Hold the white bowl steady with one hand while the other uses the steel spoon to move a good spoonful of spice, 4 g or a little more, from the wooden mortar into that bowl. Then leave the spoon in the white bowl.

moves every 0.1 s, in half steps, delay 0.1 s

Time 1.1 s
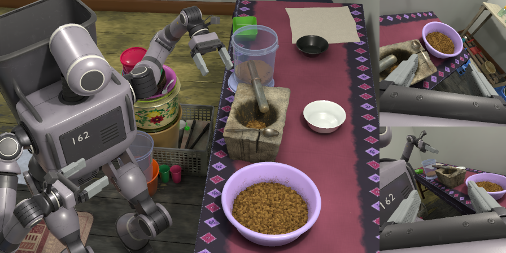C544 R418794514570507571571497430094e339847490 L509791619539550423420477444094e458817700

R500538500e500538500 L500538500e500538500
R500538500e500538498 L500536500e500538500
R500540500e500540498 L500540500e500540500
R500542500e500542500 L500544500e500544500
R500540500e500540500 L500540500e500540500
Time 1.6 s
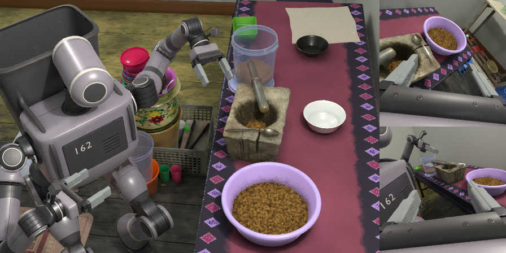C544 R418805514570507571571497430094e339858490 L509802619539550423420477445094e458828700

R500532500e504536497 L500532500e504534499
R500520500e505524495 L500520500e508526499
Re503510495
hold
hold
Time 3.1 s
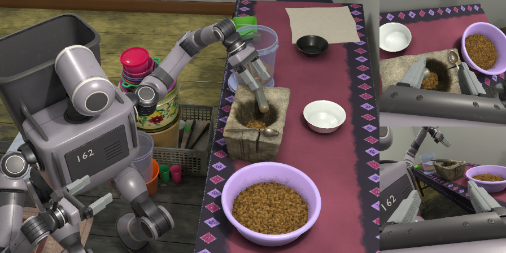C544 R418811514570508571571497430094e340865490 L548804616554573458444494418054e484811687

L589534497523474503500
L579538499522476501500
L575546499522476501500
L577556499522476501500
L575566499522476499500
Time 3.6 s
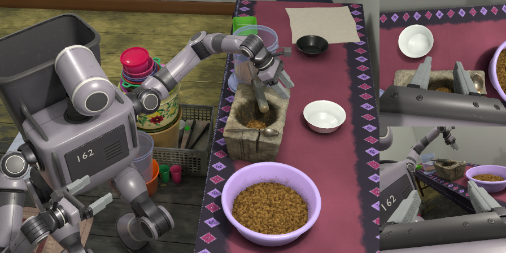C544 R418811514570508571571497430094e340865490 L571815615558580488464512407045e496803674

L568572498520478499500
L561574499520480499500
L559580499520480499500
L556580498518480499500
L554578496518480499500
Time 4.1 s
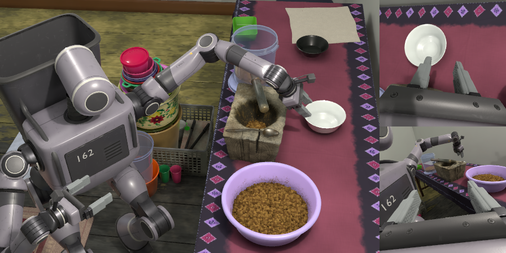C544 R418811514570508571571497430094e340865490 L588837615557580516484531406045e503795658

L546564497516484498500
L532546497512490498500
L518524497506496499500
L508508497
hold
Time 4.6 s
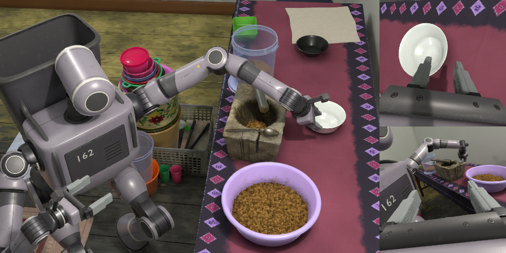C544 R418811514570508571571497430094e340865490 L598850614555578531494541409045e510796640

hold
L502502500
L510514503
L521530505
L532546509
L538554513
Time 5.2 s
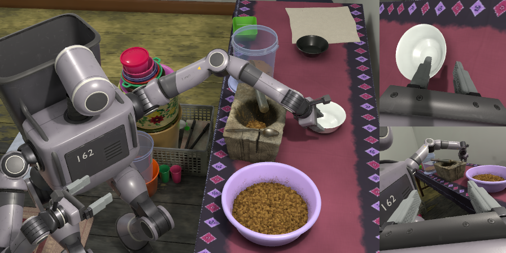C544 R418811514570508571571497430094e340865490 L600853614555578531493540409045e511798638

L535546515
L526532512
L513516506
hold
hold
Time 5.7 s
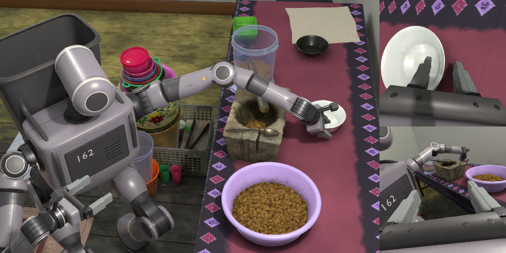C544 R418811514570508571571497430094e340865490 L608864617555578530493540409045e514805633

L505506503500498500500
L507512505500498500460
L507516503500500500460
L507512505500500500460
L505508503
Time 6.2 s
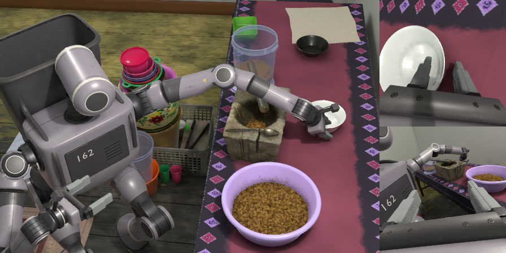C544 R418811514570508571571497430094e340865490 L609866618555578531494540409045e515807632

hold
L500500498500500500485
hold
hold
L500504500
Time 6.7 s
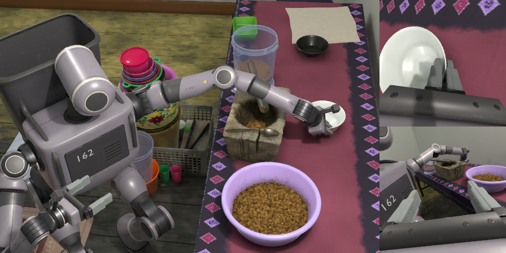C544 R418811514570507571571497430094e340865490 L609867619555578531494541409011e515808631

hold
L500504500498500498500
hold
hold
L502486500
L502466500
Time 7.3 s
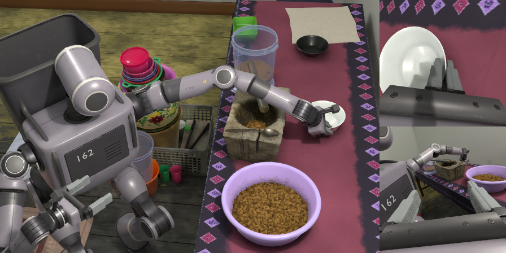C544 R418811514570507571571497430094e340865490 L609867619555577532494542409011e515808631

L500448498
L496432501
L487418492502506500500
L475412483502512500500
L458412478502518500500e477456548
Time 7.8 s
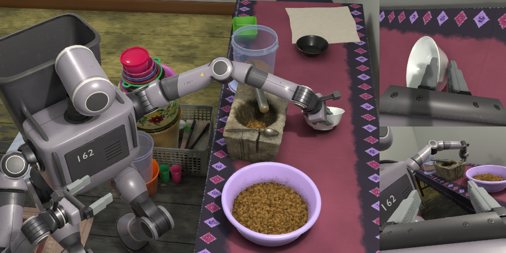C544 R418811514570507571571497430094e340865490 L607847617557578528490540409025e511798635

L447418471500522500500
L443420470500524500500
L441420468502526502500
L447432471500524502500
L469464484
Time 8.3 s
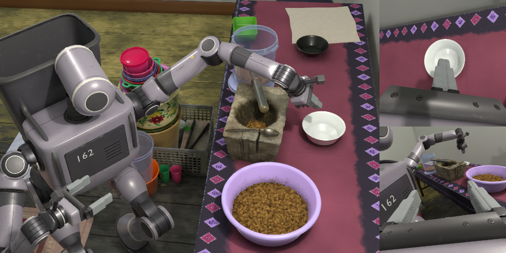C544 R418811514570507571571497430094e340865490 L593826610561577516471541413000e505790647

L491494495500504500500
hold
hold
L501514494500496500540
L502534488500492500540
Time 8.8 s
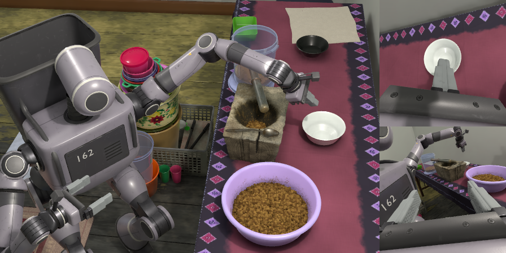C544 R418811514570507571571497430094e340865490 L590824608562577514468541414000e503789650

L503558477500488500540
L506574471500484500540
L505584467500482500540
L505582467500482500532
L504562475500486500500
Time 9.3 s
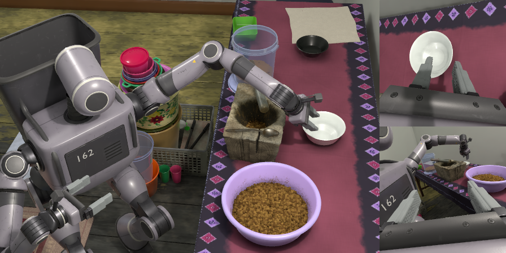C544 R418811514570508571571497430094e340865490 L591842601559577523481541411045e507790641

L502540484500490500500
L501518492
hold
L500500500
hold
L502502502
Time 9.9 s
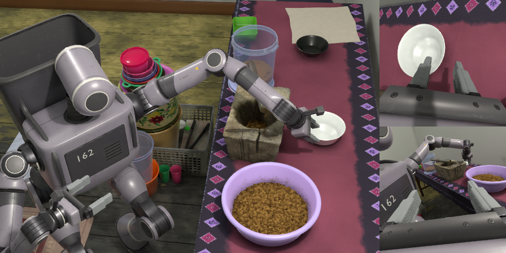C544 R418811514570508571571497430094e340865490 L592850598558577526486541410045e509793633

L511514504
L524530509
L534546513
L541554514
L537548515
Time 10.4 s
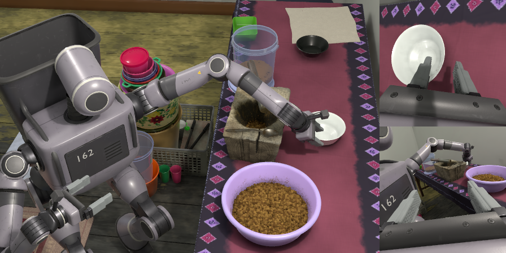C544 R418811514570508571571497430094e340865490 L598858600558577526486541410045e511797631

L526534510
L513516506
L504506501
L500500500
hold
L500500500
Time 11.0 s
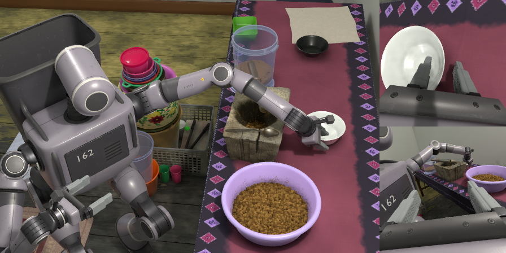C544 R418811514570508571571497430094e340865490 L603864602558577526486541410045e513802628

L504506501
L507512503500500500460
L509514505500500500460
L509512505500500500460
L505508503
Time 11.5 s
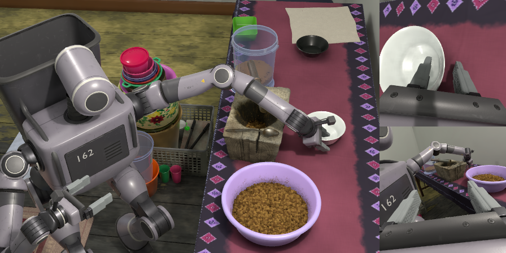C544 R418811514570508571571497430094e340865490 L604867603558578526486541410044e514804627

L500502500500500500470
hold
L500504498
hold
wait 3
L500486498
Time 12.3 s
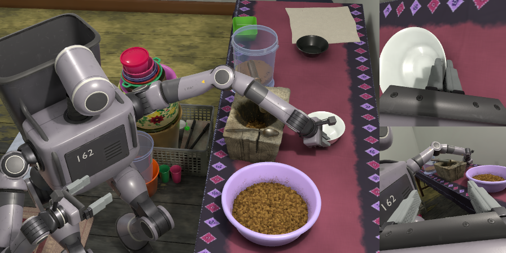C544 R418811514570507571571497430094e340865490 L604867603558577527486541410009e514804627

L500466498
L500446500
L500432500
L500420498502508500500
L500412498502518500500e490474526
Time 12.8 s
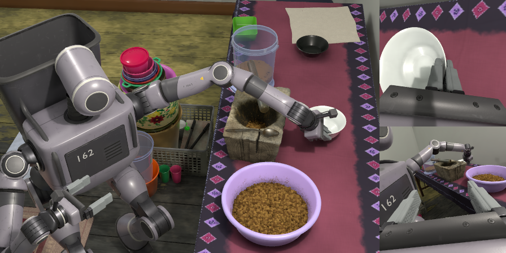C544 R418811514570508571571497430094e340865490 L604857603557578525486540409009e513801628

L502416498502526500500
L501424494502532500500
L494430489500536498500
L486440484500536500500
L472452476502540500500
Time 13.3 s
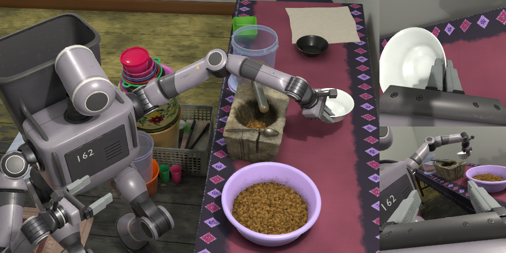C544 R418811514570507571571497430094e340865490 L604835601562578510463540416009e509794637

L454464462502544500500
L434480451500546500500
L416494440500550500500e489518562
L410500434500550500500
L405502433500550500500
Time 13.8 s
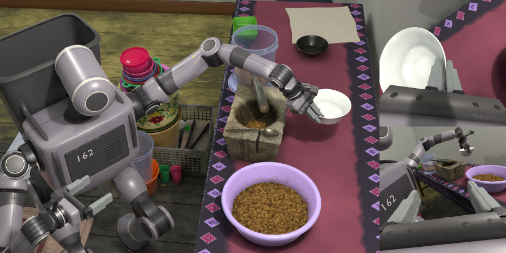C544 R418811514570507571571497430094e340865490 L589827590561577483432541439009e506794651

R506500501501504508500 L406500435502550500500
R515498504503508518500 L404502435502552500500
R527496506507514531500 L404502435500552500500
R537496507508518543500 L404502437500550500500
R542496508509522549500 L404502439500550500500e504512501
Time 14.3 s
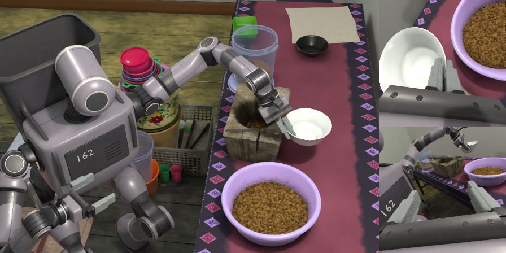C544 R421810515573516567566508426094e340860487 L563827573546577457411541478009e505800659

R544494508510524553500 L404502439500550500500
R544494510510524555500 L404502441500550500500
R542496512510526555460 L402500440500550500500
R544500514508532553460 L400500442500550500500
R545502516505536550460 L401502446500550500500
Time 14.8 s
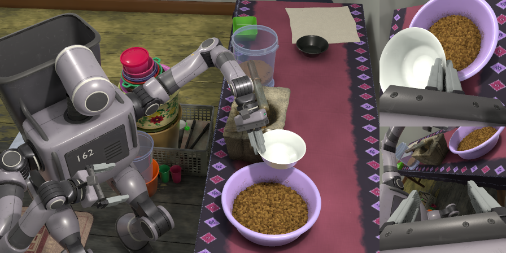C544 R433809518570547553535542416094e348838480 L536828556521578441411541522009e505799658

R545506520501542546500 L398504454500550500500
R546510522498546541460 L394506465500550500500
R544514524494550529486 L392508479498548500500e506504489
R542520526491556520500 L388510494498546500500e507512495
R537524529489558506500e537456521 L390514510500542500500
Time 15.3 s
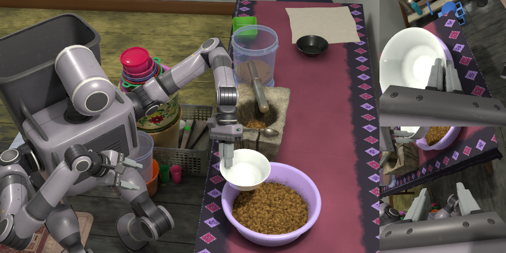C544 R446812523562574526481546413049e362816482 L508830545491578438431541561009e506796652

R532526528487558492500e533468519 L392514522500540500500
R526526526487554484500 L391514528500540500500
R520524525487548480500 L397514527500538500500
R513516516489536483500 L422512522500528500500
R507510509494522489500 L448508516498518502500
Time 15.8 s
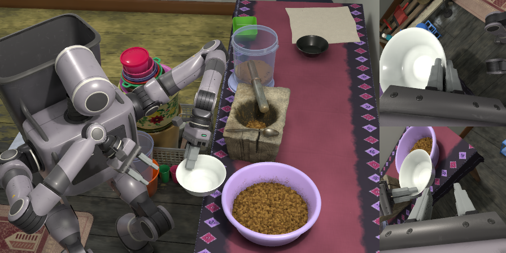C544 R454819530569570482442540429044e372806488 L478834551468578446460540582009e507798652

R505504505497510494500 L473502508498510502500
hold
R500500500
hold
R502502500
R512516498
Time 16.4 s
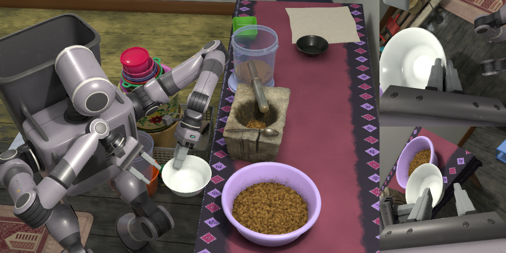C544 R455820531571565473437541434044e375804491 L471835553463578449467540585009e507798652

R527532494
R541544488 L500500500498500498500
R549550487
R544546485 L500498500
R533534489500500500500
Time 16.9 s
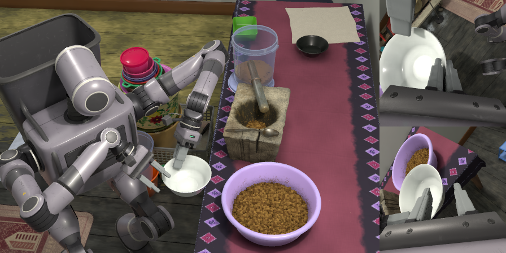C544 R464829529571566473437541434044e379810491 L471835553463578449467541585009e507798652

R517516493
hold
hold
hold
hold
R504504497
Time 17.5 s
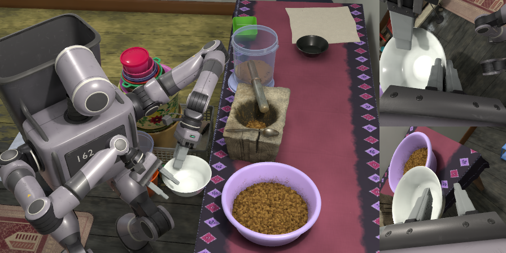C544 R468834527571566473437541434044e381812491 L471835553463578449467541585009e507798652

R510510497500500500460
R512512496500500500460
R510510497500500500460
R506506499500500500461
hold
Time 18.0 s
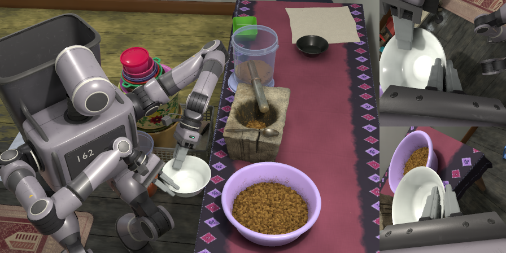C544 R471836527571566473437541434013e382814492 L470835553464578449468540586009e507798652

R499502496500500500500
hold
hold
hold
hold
L500498500498500500500
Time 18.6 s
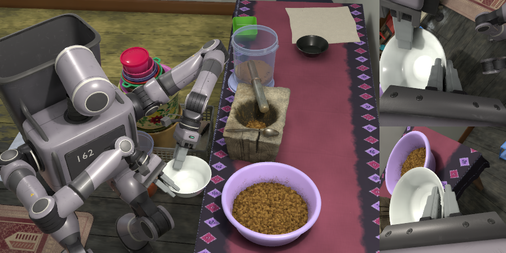C544 R471836527569567472435540435012e383813493 L470835553465579449467540585009e507797651

hold
hold
L500498502498502502500
L500498500498500500500
hold
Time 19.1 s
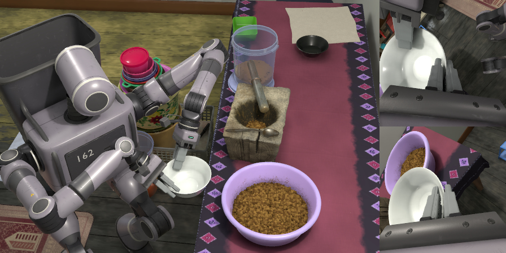C544 R471836527569567472435540435011e383813493 L470836552467580449467541585009e506796651

hold
hold
hold
L500500502500502502531
hold
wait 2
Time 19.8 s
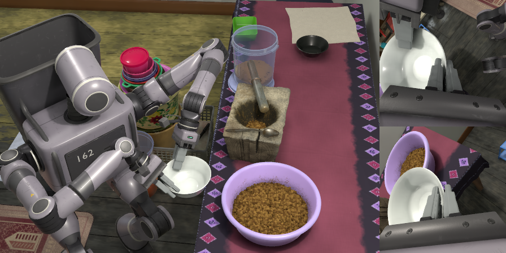C544 R471837527569567472435540435011e383813492 L470836552468580449467541585014e506795651

hold
L500500500
L503490506499502504500
L510472515497504508500
L524452525499496506500
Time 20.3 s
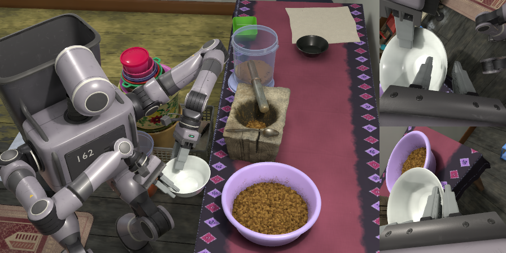C544 R471836527570566473437540434011e382814492 L471834554465578449467540585040e507797652

L539436533505486503500
L552438527511470504500
L565454515519452507500
L570468508523442507500
L572470508521438507500
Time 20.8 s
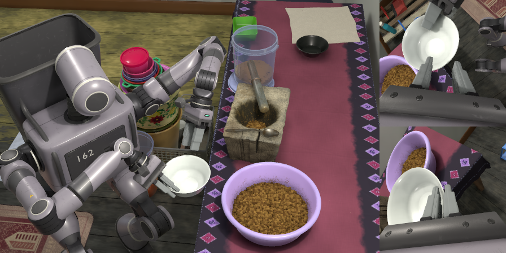C544 R471836527570566473437540434011e382814492 L485819560474582448442530576040e504797657

L570472510519436507500
L567476512519436507500e487470492
L561480515515436508492
L557482518511436506500
L552486523509436505500
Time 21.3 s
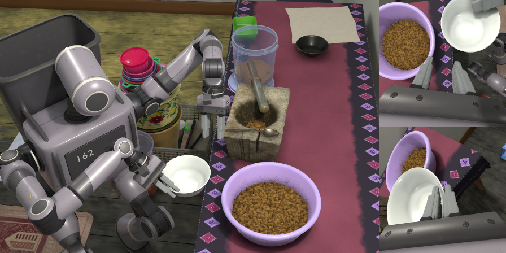C544 R471836527570566473437540434011e382814492 L503813563498589455406514533040e500789656

L548490527507434503500
L543494530504434501500
L539496533502434500500
L535500535498434500500
L530506540494436499500
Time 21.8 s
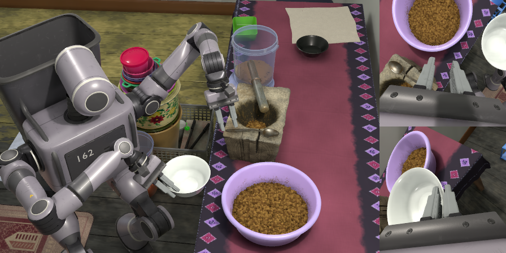C544 R471836527570566473437540434011e382814492 L515811571521591465405511471032e495783659

L527510545492436497500
L523512547490436497500e488508526
L517516550487434496500e488512528
L514518553487436494500e486514530
L512520553485438492500
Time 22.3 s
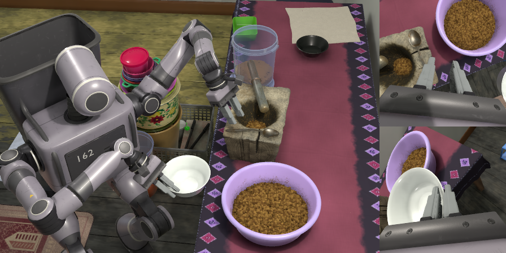C544 R471836527570566473437540434011e382814492 L522814584543587476440508421032e491785666

L510520553485440492500
L509516545487450494500
L507512533491464495500
L503508518495480497500
hold
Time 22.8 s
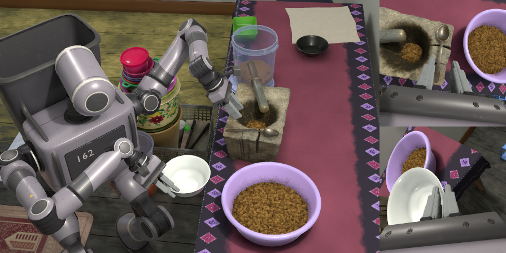C544 R471836527570566473437540434011e382814492 L525818596556582489481500402032e487788673

hold
L500500500
hold
L498508500
L496524501500502500500
L492546503500504500500
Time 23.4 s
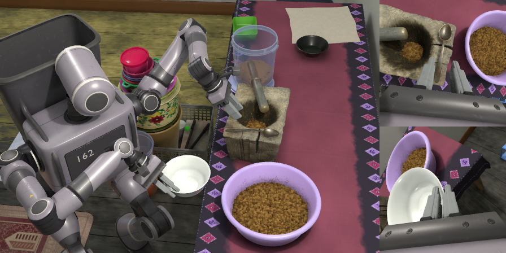C544 R471836527570566473437540434011e382814492 L524820596557582490482500402032e487788673

L490568503500504500500
L490570501500504500500
L494554499
L498532498
L500514500
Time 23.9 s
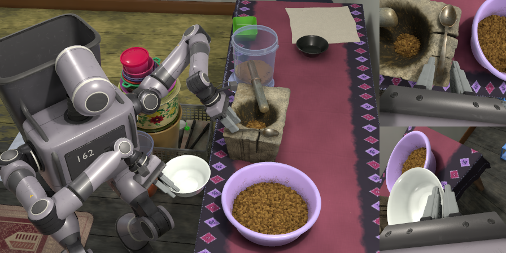C544 R471836527570566473437540434011e382814492 L523835597556582488479500402032e491797676

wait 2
L500500500
L500502500
L500504500
L500506500
L500508500
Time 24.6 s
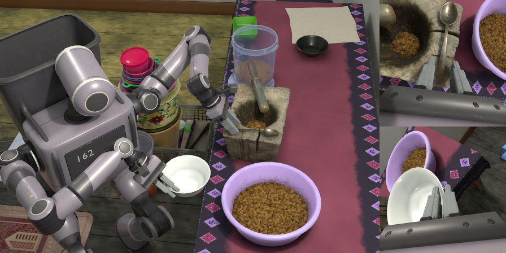C544 R471836527570566473437540434011e382814492 L523837597556582488479500402032e491798676

L500510500
L500512500
L500512500
R500500500500500500500 L500500500
hold
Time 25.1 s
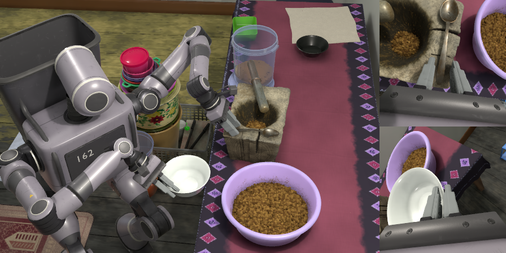C544 R471836527570566473437540434010e382814492 L523839597557581488480500402032e492798676

hold
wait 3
L500500500500500500468
hold
hold
hold
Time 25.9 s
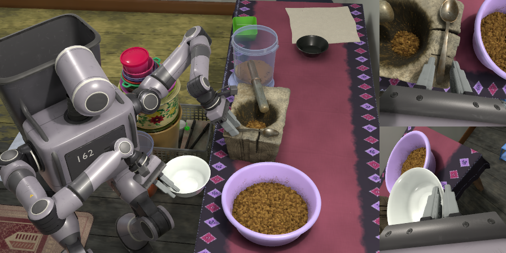C544 R471836527570566473436540434010e382814492 L523839597556582488479500402018e492798676

hold
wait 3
L498480500
L500458502500498500500
L505442505500486502500
L509438507499472506500
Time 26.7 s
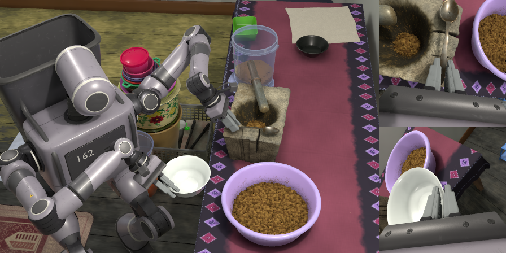C544 R471836527570566473436540434010e382814492 L523834597556582489480500402014e491797676

L513446506500456512500
L513458506499444518500
L511460504496442527500
L509454505491446534500
L507452503485450537500
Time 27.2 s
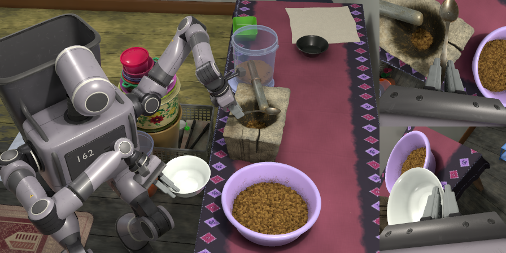C544 R471836527570566473436540434010e382814492 L525820598543590509522499402014e487779664

L504452499481454537500
L502452498477458538500
L501454496475462538500
L500472498475470536500
L496496501476476532500
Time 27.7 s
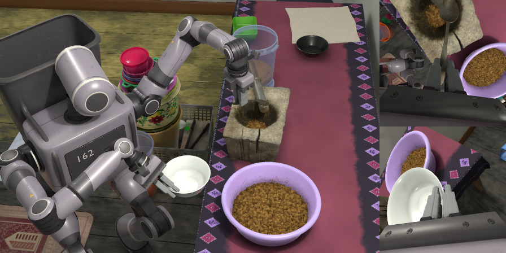C544 R471836527570566473436540434010e382814492 L526807598505600502561499421014e488775656

L493530509476486530500
L490556514475496526500
L488576516483500519500
L488580514490500512500
L491566509495502505500e517564532
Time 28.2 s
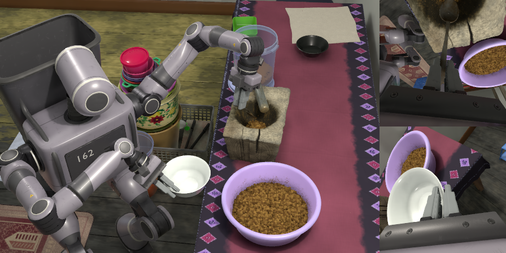C544 R471836527570566473436540434010e382814492 L524817600479596480570500429014e494789666

L495546505498502502500e513548518
L496524503
hold
hold
hold
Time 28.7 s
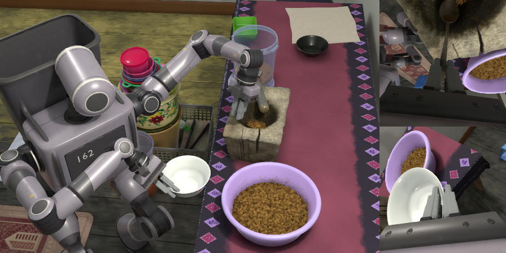C544 R471836527570566473436540434010e382814492 L523828602476595477570500428014e497799671

L500512502502500498500
L501524504
L503528506502500498500
L505528505503500495500
L507526507503500495500
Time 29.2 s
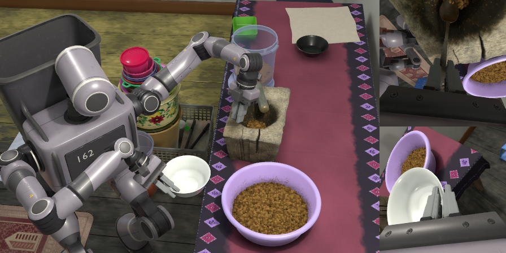C544 R471836527570566473436540434010e382814492 L523833603478595479570500428014e497802672

L507522509505500495500
L509522509507500493500
L509520507507500493500
L507518507509500491500
L507516507511500490500
